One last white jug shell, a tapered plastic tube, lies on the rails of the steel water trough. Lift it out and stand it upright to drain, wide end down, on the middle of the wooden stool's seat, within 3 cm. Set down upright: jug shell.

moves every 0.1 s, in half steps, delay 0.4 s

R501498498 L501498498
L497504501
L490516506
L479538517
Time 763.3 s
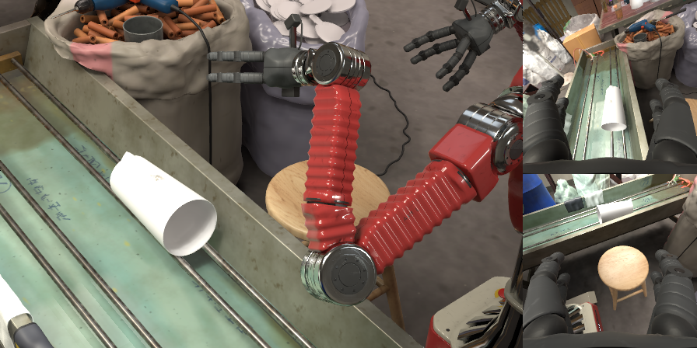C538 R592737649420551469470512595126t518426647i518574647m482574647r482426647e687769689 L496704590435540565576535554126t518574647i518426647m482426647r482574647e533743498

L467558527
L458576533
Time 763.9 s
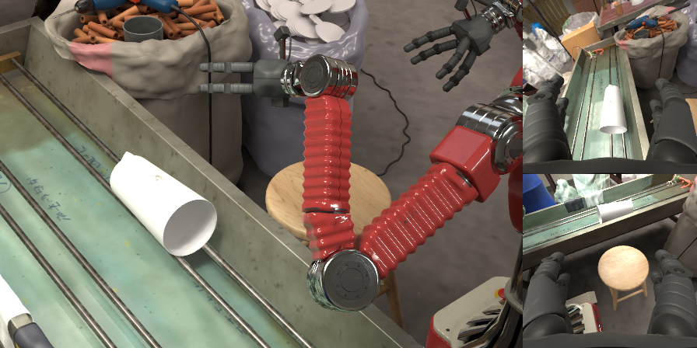C538 R592737649420551468470512595126t518426647i518574647m482574647r482426647e687769689 L491713594435540565576535554126t518574647i518426647m482426647r482574647e535747498

L444592538
L451582534495496497500
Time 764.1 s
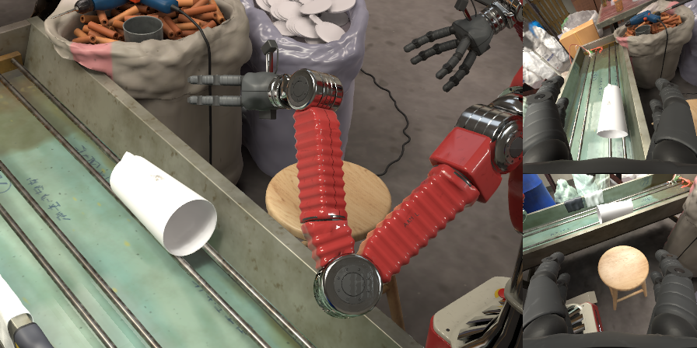C538 R592737649420551468470512595126t518426647i518574647m482574647r482426647e687769689 L485723598435540565576535554126t518574647i518426647m482426647r482574647e537750498

L460564528485492495500
L472542522475488493500
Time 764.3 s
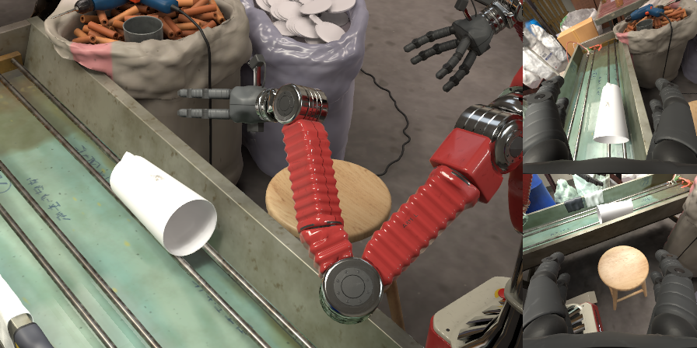C538 R592737649420551469470512595126t518426647i518574647m482574647r482426647e687769689 L480733602435540565576535554126t518574647i518426647m482426647r482574647e539753498

L479530517468484489500e440432534
L481522511468482489500e445438542
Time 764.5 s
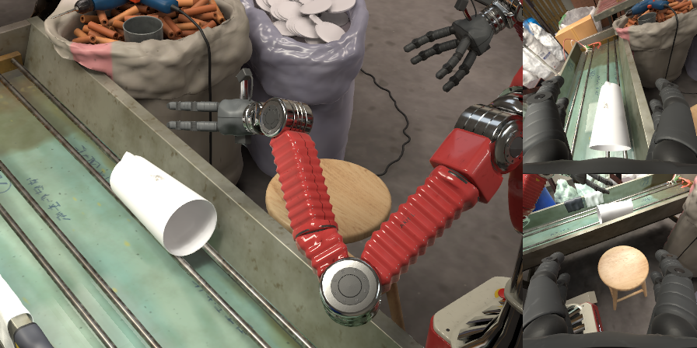C538 R592737649420551469470512595126t518426647i518574647m482574647r482426647e687769689 L474743606435541565576535554126t518574647i518426647m482426647r482574647e539754499

L483520508469484490500e457472553
L483520508472484489500e467502566
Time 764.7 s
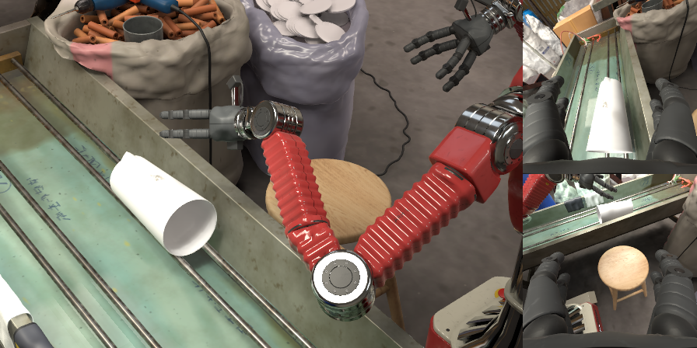C538 R592737649420551469470512595126t518426647i518574647m482574647r482426647e687769689 L470749609434546559575538554126t518574647i518426647m482426647r482574647e536753501

L484522510470484488500e472522578
L483520512468484489500
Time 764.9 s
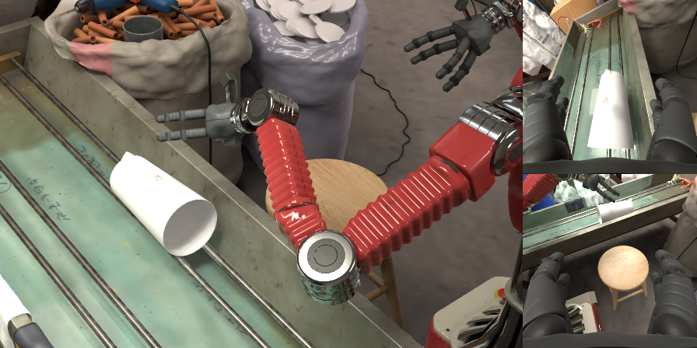C538 R592737649420551469470512595126t518426647i518574647m482574647r482426647e687769689 L468752610433555550573541554126t518574647i518426647m482426647r482574647e530746504

L482522514466484488500
L482524514466484488500e480504590
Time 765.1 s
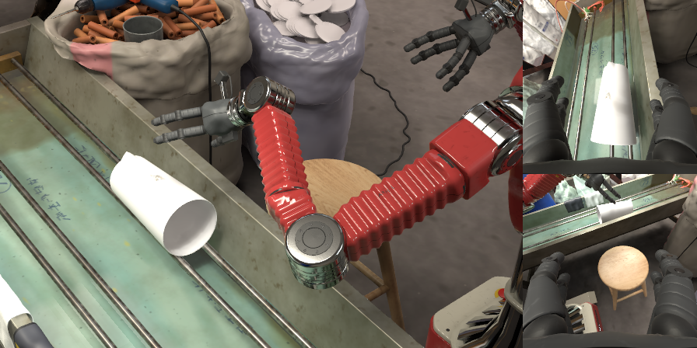C538 R592737649420551469470512595126t518426647i518574647m482574647r482426647e687769689 L466755611432562539572544554126t518574647i518426647m482426647r482574647e526742510

L481524513466482488500e480490584
L481522511468482489500e481482577
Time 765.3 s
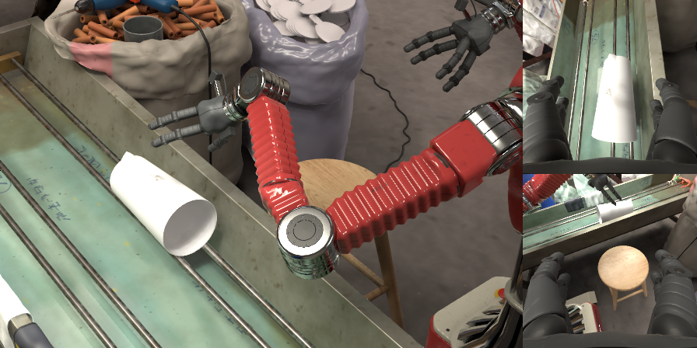C538 R592737649420551469470512595126t518426647i518574647m482574647r482426647e687770689 L464758611433569528570547553126t518574647i518426647m482426647r482574647e523744517

L482520509472486489500e484480566
L483516508477488492500e489480552
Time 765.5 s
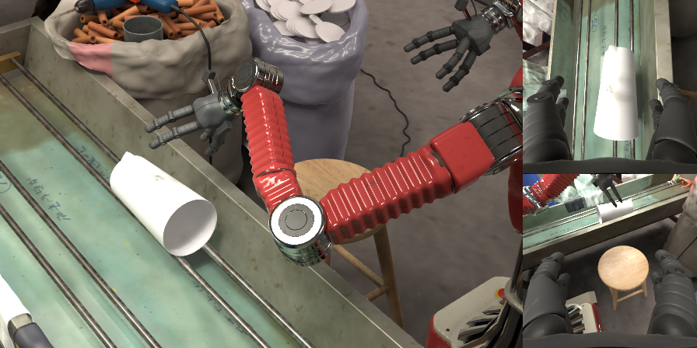C538 R592737649420551469470512595126t518426647i518574647m482574647r482426647e687770689 L462761613435574516570550551126t518574647i518426647m482426647r482574647e520746527

L487512505485492495500e492482536
L490512502490496498500e496488522
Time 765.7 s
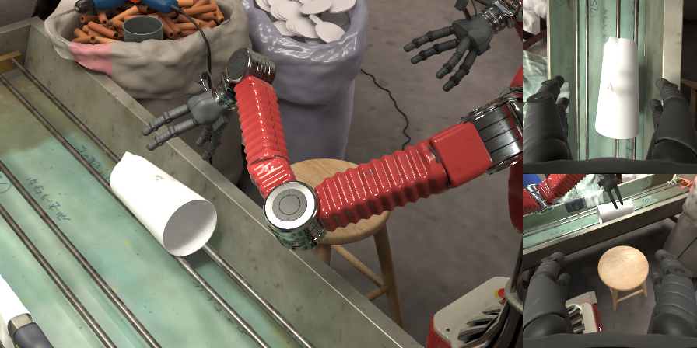C538 R592737649420551469470512595126t518426647i518574647m482574647r482426647e687769689 L460764613438578502569554549126t518574647i518426647m482426647r482574647e518745536

L493506501
hold
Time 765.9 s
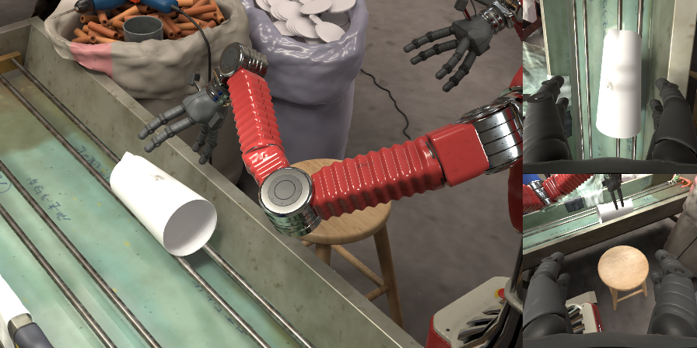C538 R592737649420551469470512595126t518426647i518574647m482574647r482426647e687770689 L459766614441580491569556547126t518574647i518426647m482426647r482574647e516743543

hold
L503498499
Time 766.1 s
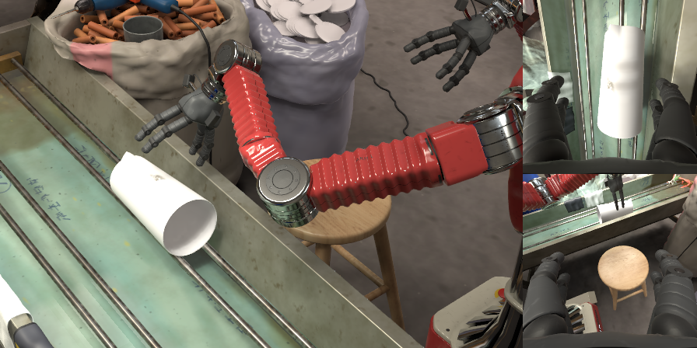C538 R592737649420551469470512595126t518426647i518574647m482574647r482426647e687769689 L457767614442580487568557547126t518574647i518426647m482426647r482574647e515741547

L501500498500498500500
L496510498e497494501
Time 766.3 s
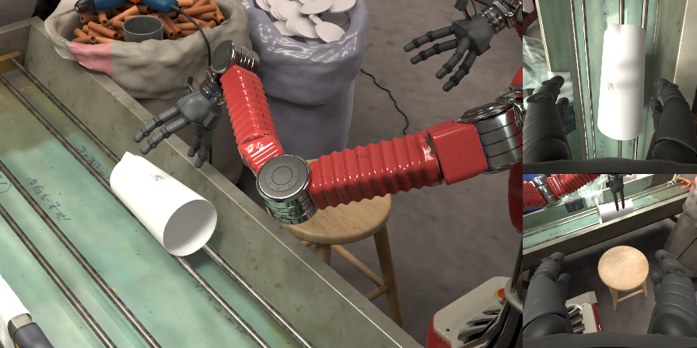C538 R592737649420551468470512595126t518426647i518574647m482574647r482426647e687769689 L456768615443580484568557546126t518574647i518426647m482426647r482574647e515740548

L489524499496498498500e496490505
L481544498492494494500e494484517
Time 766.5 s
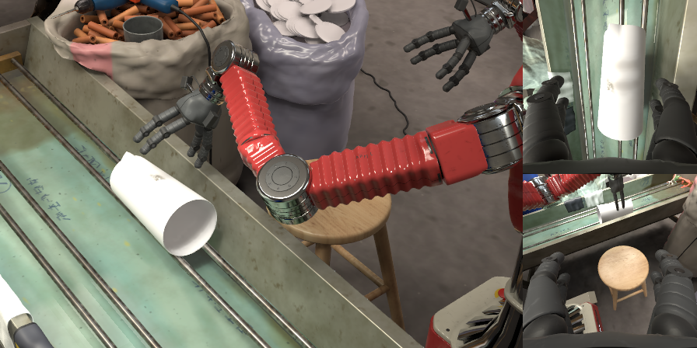C538 R592737649420551468470512595126t518426647i518574647m482574647r482426647e687769689 L456768615443580485568557546126t518574647i518426647m482426647r482574647e515740548

L478562501488490492500e496486536
L474572499485486491500e499492548
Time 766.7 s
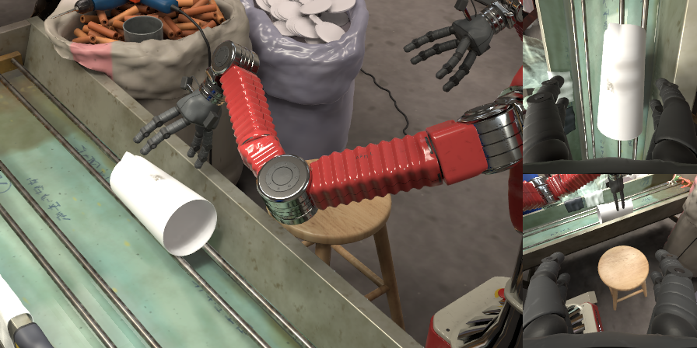C538 R592737649420551468470512595126t518426647i518574647m482574647r482426647e687769689 L456769615443581484568557546126t518574647i518426647m482426647r482574647e515740548

L475572497486488491500
L476562495492492494500
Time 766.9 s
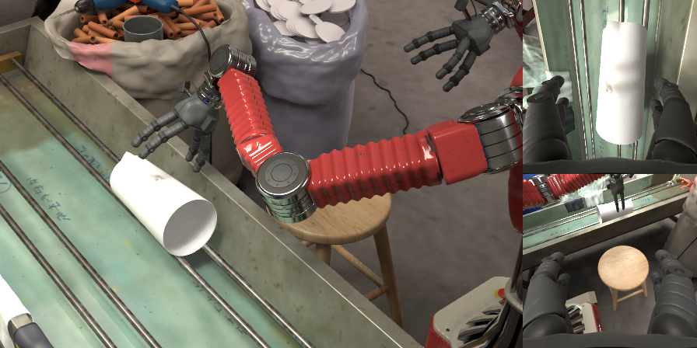C538 R592737649420551468470512595126t518426647i518574647m482574647r482426647e687769689 L455772614444581482568558546126t518574647i518426647m482426647r482574647e515739548

L481552493
L486538491
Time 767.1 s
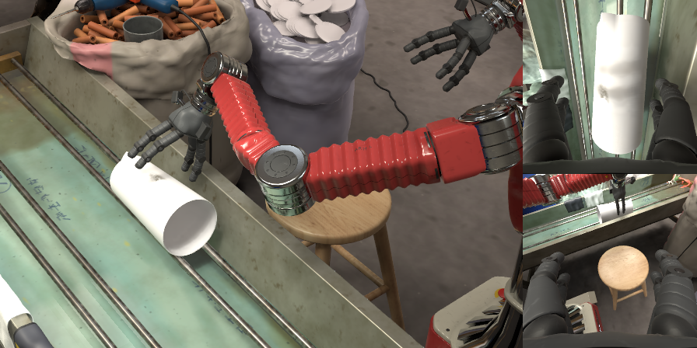C538 R592737649420551469470512595126t518426647i518574647m482574647r482426647e687769689 L452780614447581476568558546126t518574647i518426647m482426647r482574647e515738552

L490530493
L494518495
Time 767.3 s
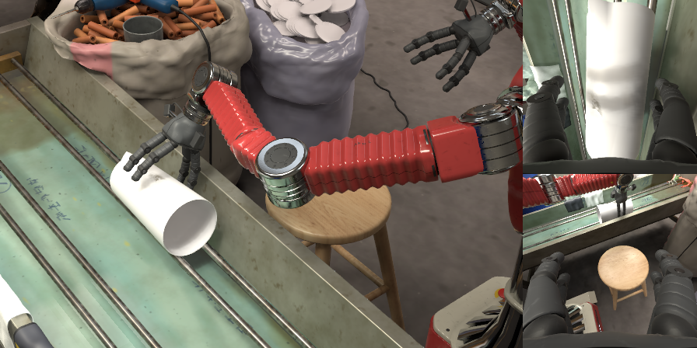C538 R592737649420551468470512595126t518426647i518574647m482574647r482426647e687770689 L450787614451582469568557546126t518574647i518426647m482426647r482574647e515738557

L497506496500500500500
L499500497
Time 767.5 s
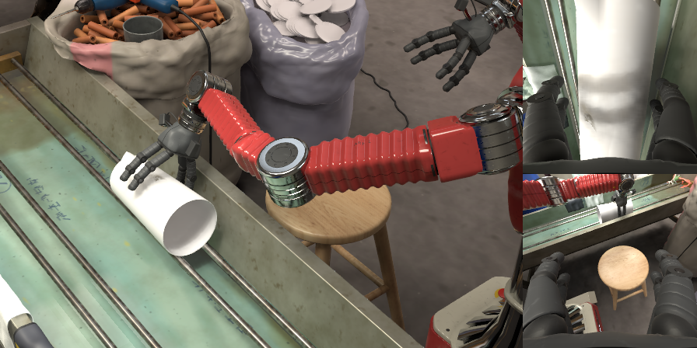C538 R592737649420551469470512595126t518426647i518574647m482574647r482426647e687770689 L448792613452582469568557546126t518574647i518426647m482426647r482574647e516740560

L500498500
hold
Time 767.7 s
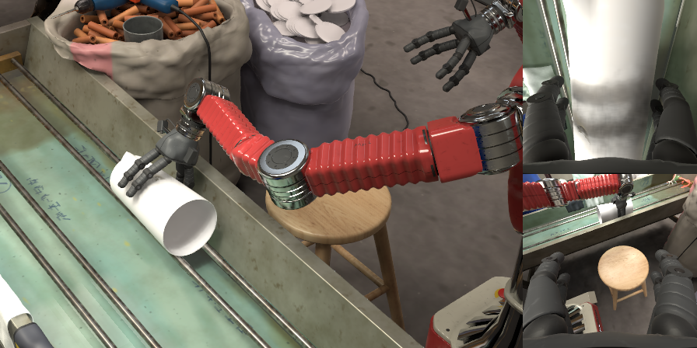C538 R592737649420551468470512595126t518426647i518574647m482574647r482426647e687770689 L447796613452582469568557546126t518574647i518426647m482426647r482574647e516741560

hold
hold
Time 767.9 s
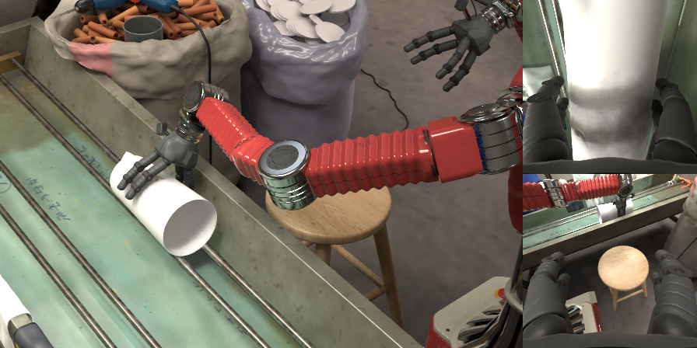C538 R592737649420551468470512595126t518426647i518574647m482574647r482426647e687770689 L447796612452582468568557546126t518574647i518426647m482426647r482574647e516741560

hold
L501494498
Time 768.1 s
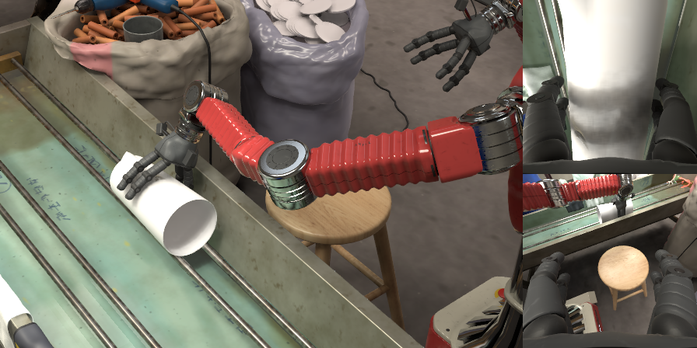C538 R592737649420551468470512595126t518426647i518574647m482574647r482426647e687770689 L447796612452582468568557546126t518574647i518426647m482426647r482574647e516741560

L503492499
hold
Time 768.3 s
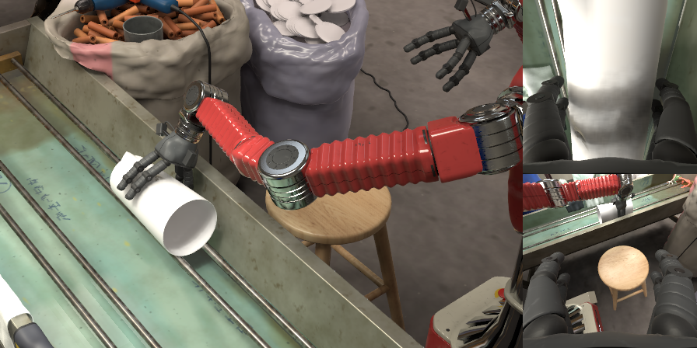C538 R592737649420551468470512595126t518426647i518574647m482574647r482426647e687770689 L447797612452582469568557546126t518574647i518426647m482426647r482574647e516741560

hold
hold
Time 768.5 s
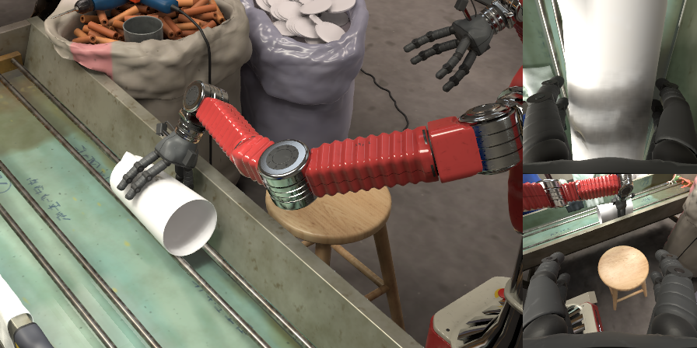C538 R592737649420551468470512595126t518426647i518574647m482574647r482426647e687770689 L447797612452582469568557546126t518574647i518426647m482426647r482574647e516741560

Lt500498500i500502500m500502500r500498500
Lt500495500i500505500m500505500r500495500
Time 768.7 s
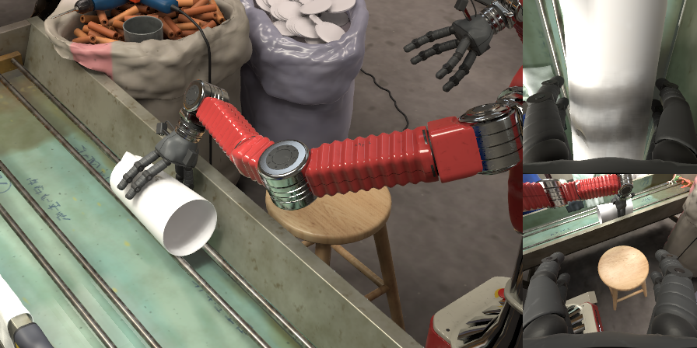C538 R592737649420551468470512595126t518426647i518574647m482574647r482426647e687770689 L447796612452582469568557546126t518574647i518426647m482426647r482574647e516741560

Lt500495500i500505500m500505500r500495500
Lt500496500i500505500m500505500r500496500
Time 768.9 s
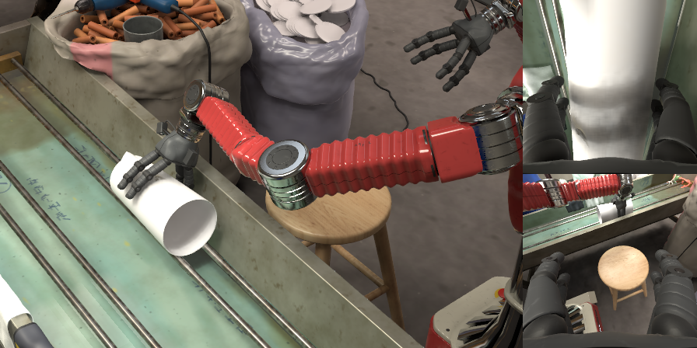C538 R592737649420551468470512595126t518426647i518574647m482574647r482426647e687770689 L447796612452582469568557546126t518574647i518426647m482426647r482574647e516741560

Lt500497500i500504500m500504500r500496500
Lt500497500i500504500m500504500r500496500
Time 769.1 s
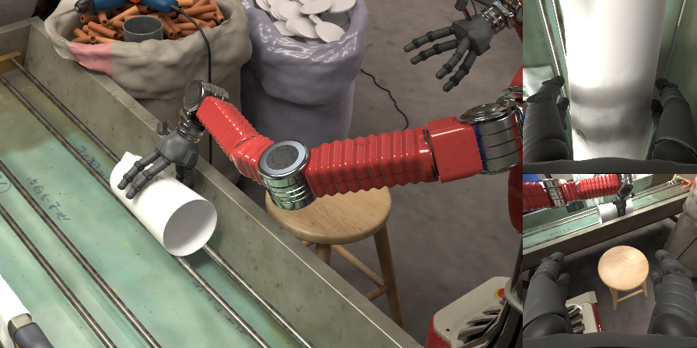C538 R592737649420551468470512595126t518426647i518574647m482574647r482426647e687770689 L447796612452582469568557546126t518573647i518428647m482428647r482572647e516741560

Lt500497500i500504500m500504500r500496500
Lt500497500i500504500m500504500r500501500
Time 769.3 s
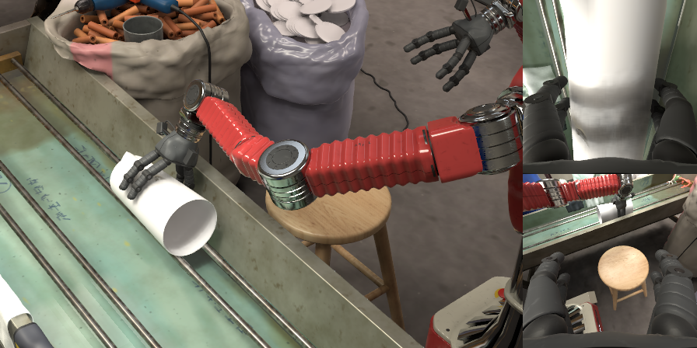C538 R592737649420551468470512595126t518426647i518574647m482574647r482426647e687770689 L447796612452582469568557546121t518569647i518431647m482431647r482569647e516741560

Lt500497500i500504500m500499500r500501500
Lt500497500i500504500m500499500
